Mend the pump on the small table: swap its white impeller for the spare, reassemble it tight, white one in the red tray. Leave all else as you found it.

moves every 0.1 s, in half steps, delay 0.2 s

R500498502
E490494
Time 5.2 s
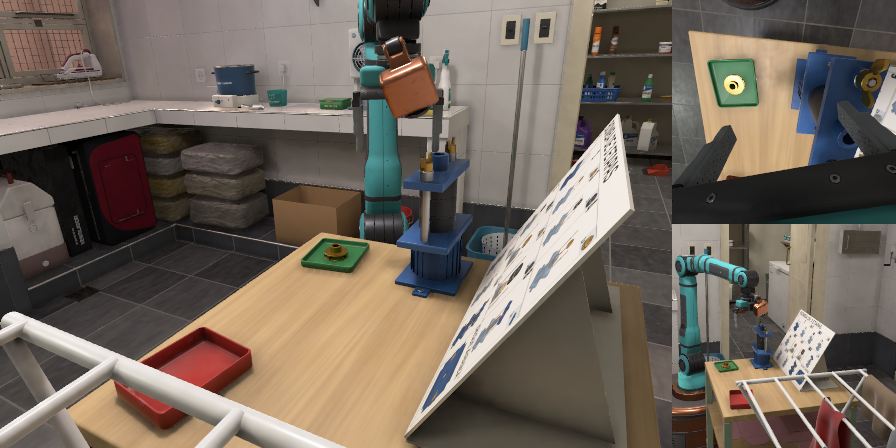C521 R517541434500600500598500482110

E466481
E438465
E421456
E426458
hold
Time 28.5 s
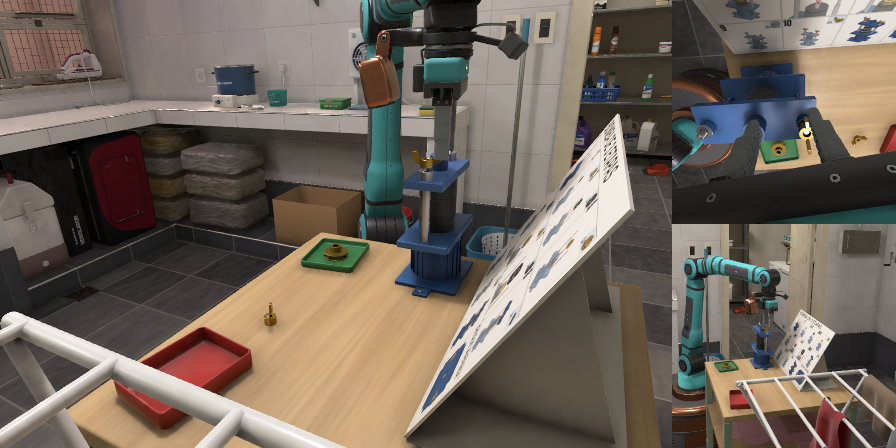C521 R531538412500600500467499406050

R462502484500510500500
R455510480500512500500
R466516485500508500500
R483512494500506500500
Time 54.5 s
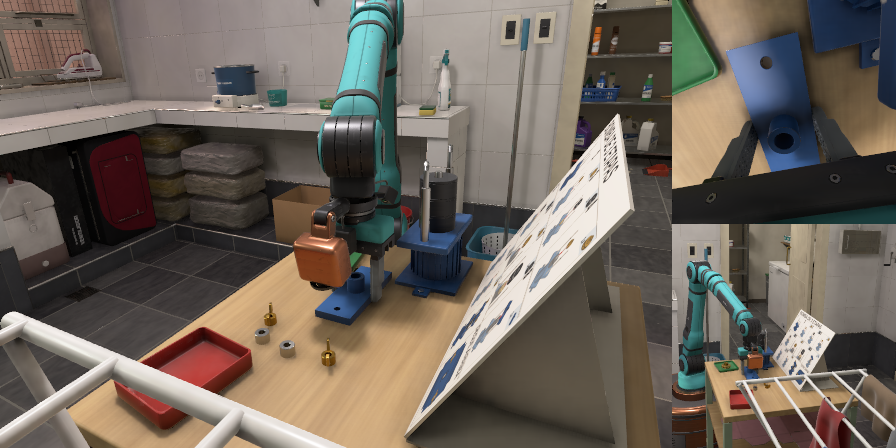C521 R498592407500600500588500452058

hold
R501498502
R501492502
R501474502
R501448502
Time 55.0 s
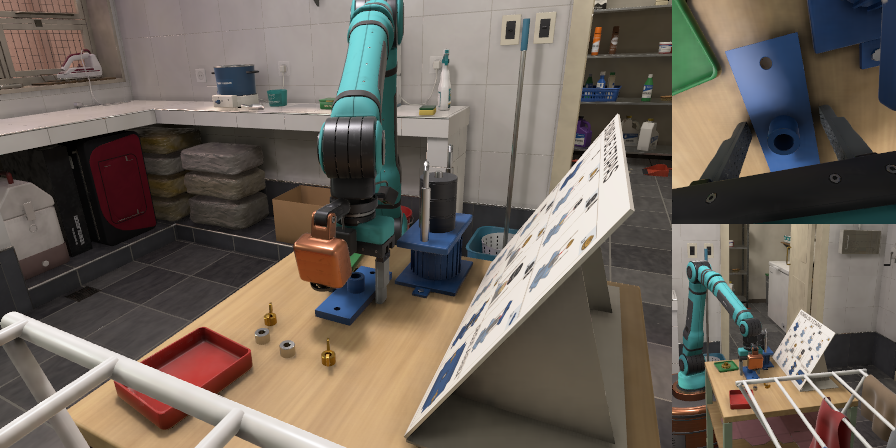C521 R498592407500600500588500452074

R501410502
R501382502
R505362504
R510356506
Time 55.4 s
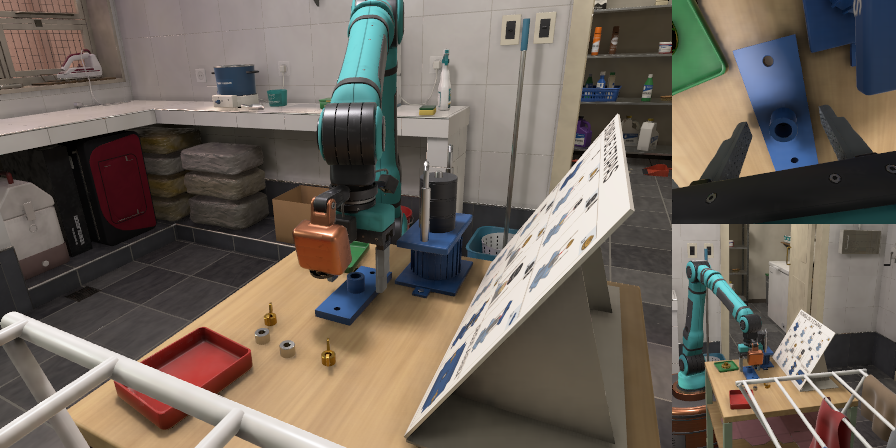C521 R498585407500600500588500452074

R520354512
R529354516
R544360521
R556366526
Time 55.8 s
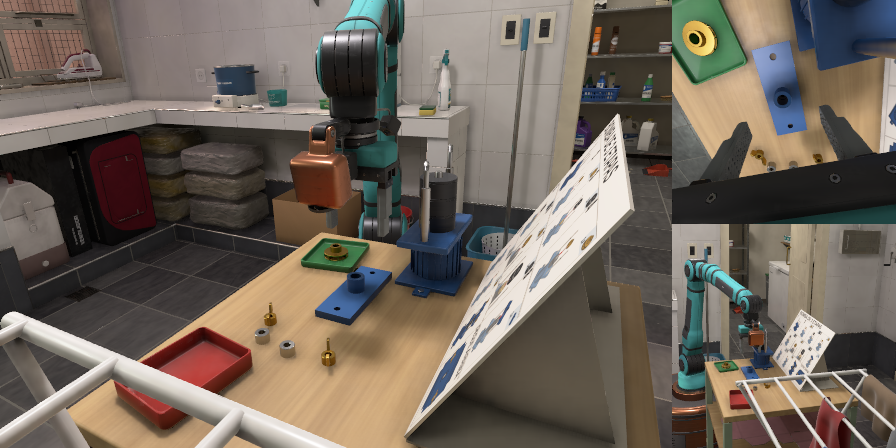C521 R499561408500600499588500452074

R571376534
R587392541
R599424546
R604462548
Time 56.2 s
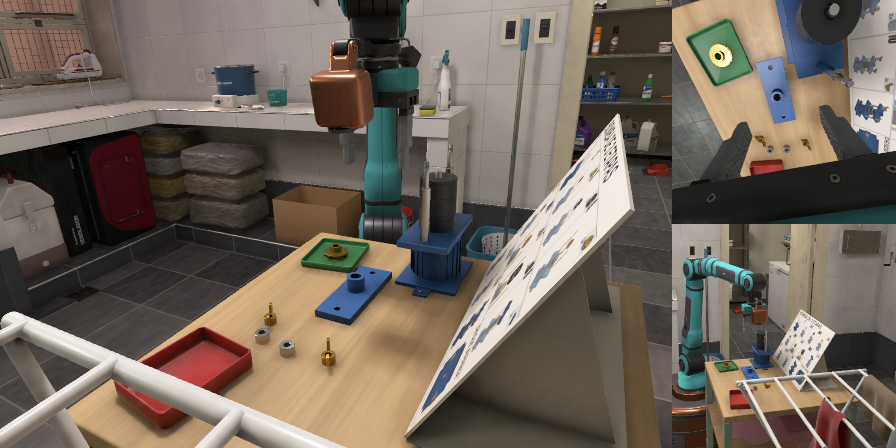C521 R508538412500600499588500452074

R595518544
R577568535
R552602524
R528612514
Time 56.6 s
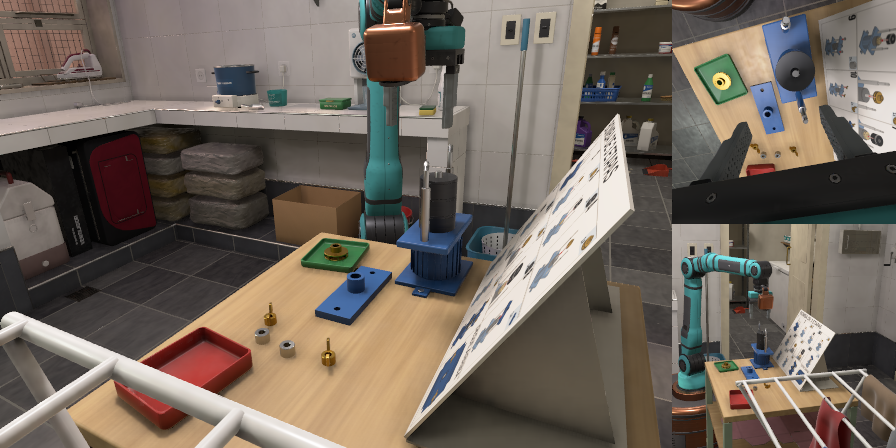C521 R523529419499600499588500452074

R511596508
R503570505
R499538503
R499514503
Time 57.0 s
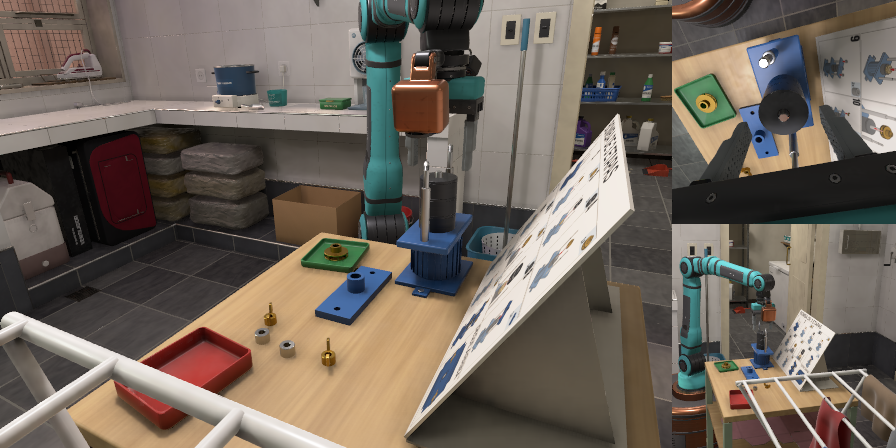C521 R532545422499600500588501452074

hold
hold
R499496503500500500460
R501498502500500500460
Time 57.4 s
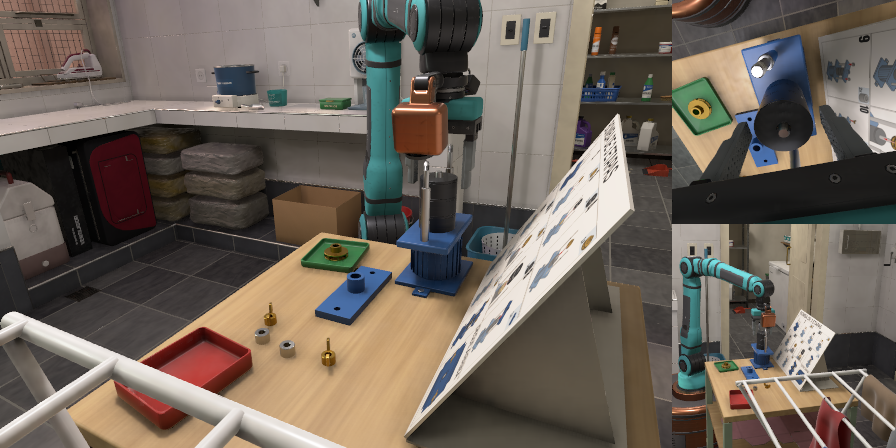C521 R532552422500600500588500452074

R501498502500500500460
R501498502500500500490
R499494503499500498490
R499472503499500498490
R499446503
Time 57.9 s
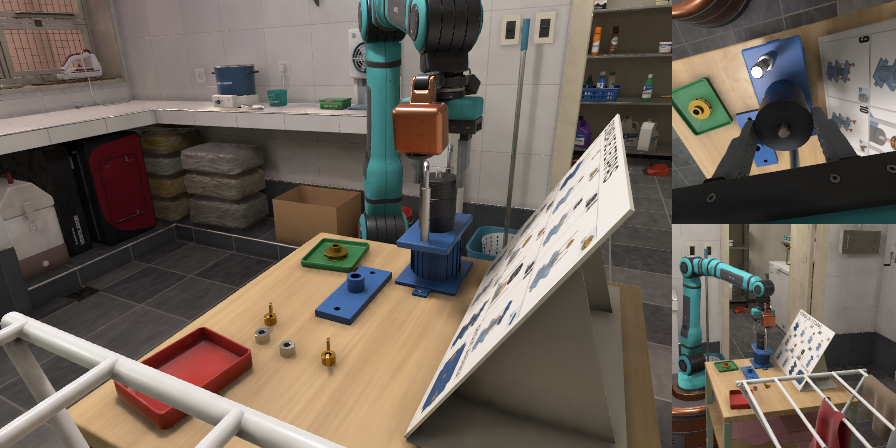C521 R532552422500600500588500452057

R498420501
R495414503
R476436502
R451472502
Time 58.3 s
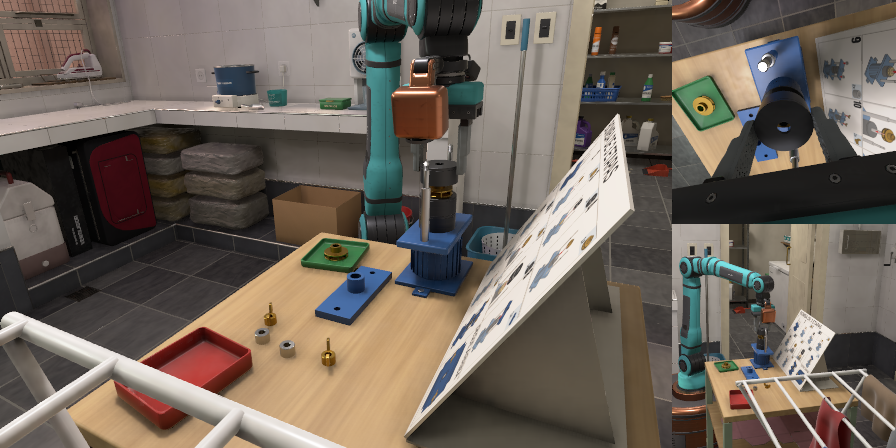C521 R532545423500600500588499452057

R416520501
R393554500
R378578499
R376592500
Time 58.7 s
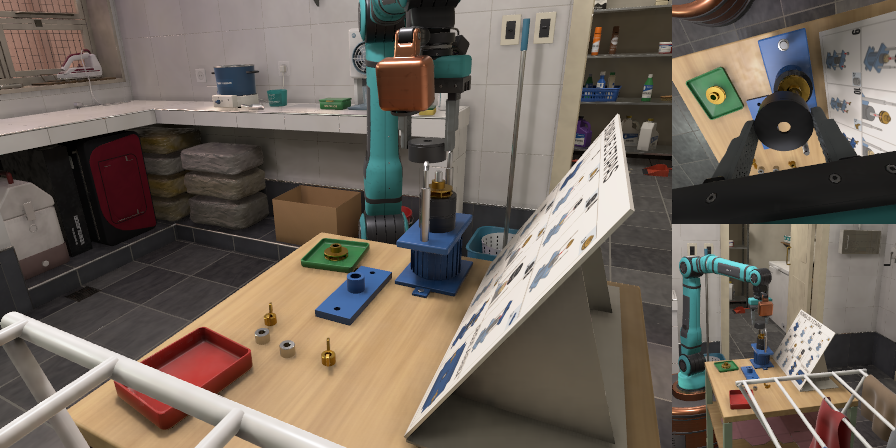C521 R527538423501600500588499452057

R381600500
R385606499499498503500
R391612501
R395616501
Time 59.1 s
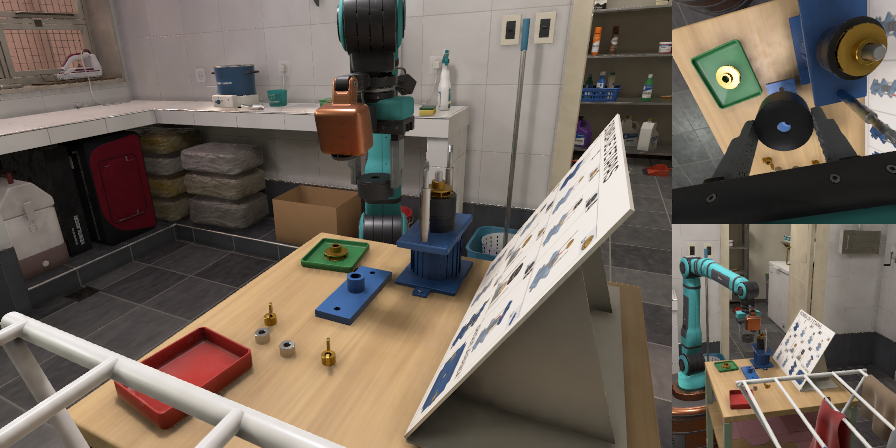C521 R505553422501600500588499452057

R410618501
R428616501
R454600500
R476576502
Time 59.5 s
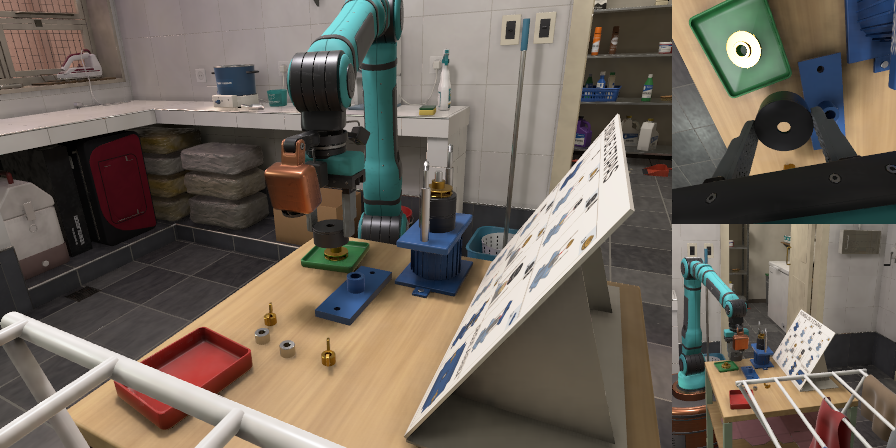C521 R486573422501600500588499452057

R494542501
hold
hold
hold
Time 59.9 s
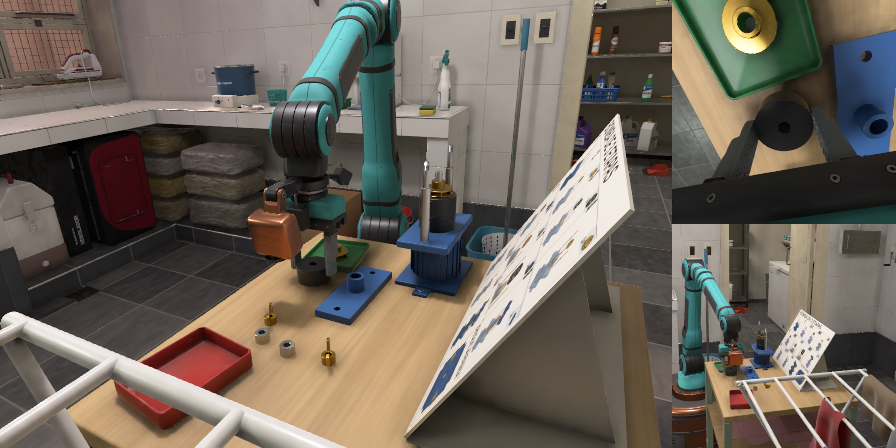C521 R480588421500600500588500452057

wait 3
R501500502
R503500501
hold
hold
R501500502500500500517
hold
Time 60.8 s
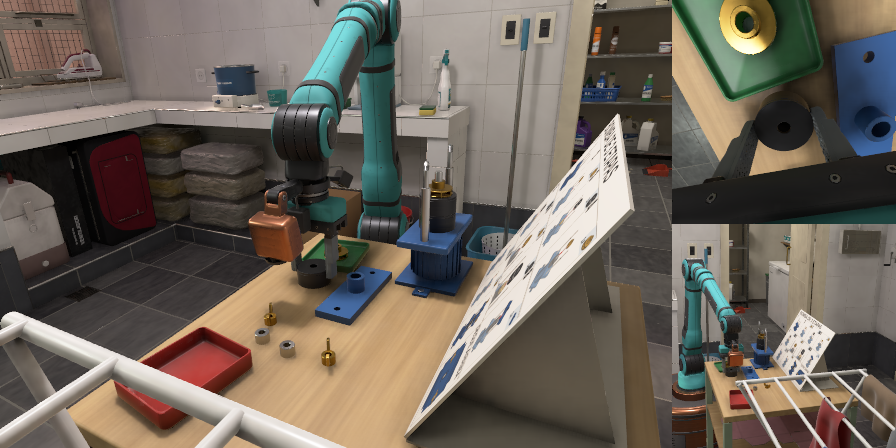C521 R480588421500600500588500452057

hold
hold
R501484502
R503460501
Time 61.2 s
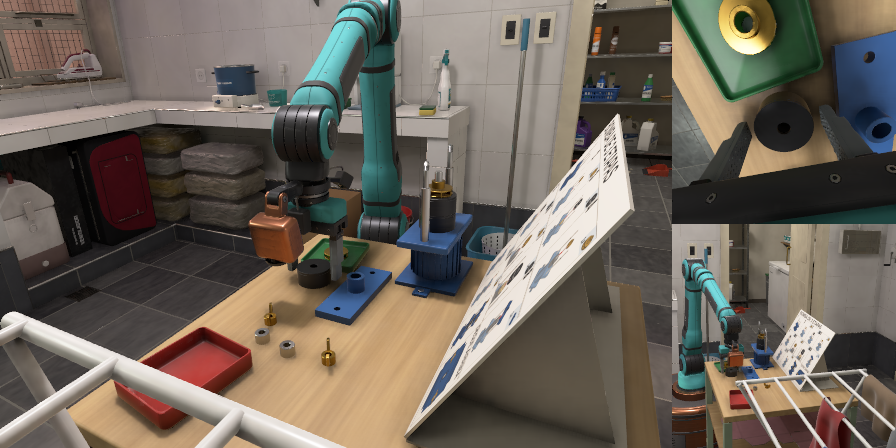C521 R481589421500600500588500452074

R514426501
R530394502
R552376504500500500488
R569368501
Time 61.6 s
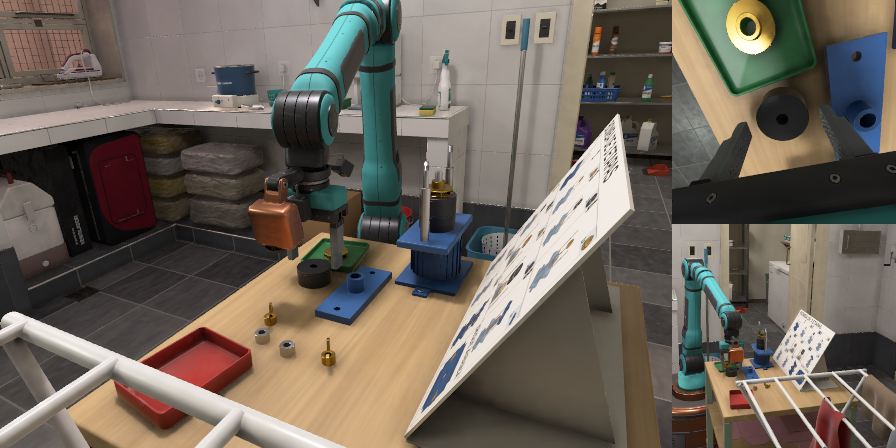C521 R482581421500600500588500452074

R582370504500500500477
R590376503
R599382503499500498493
R607388504
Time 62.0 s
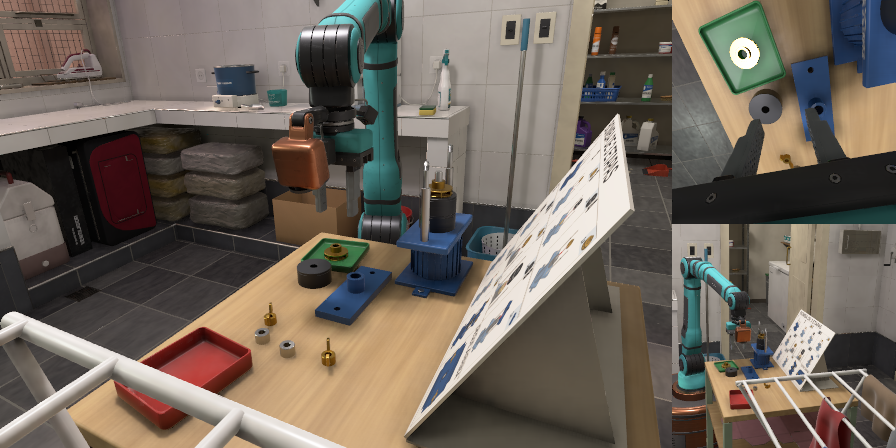C521 R493560422499600500588500452046

R616398503
R623412504
R621442505
R611484504
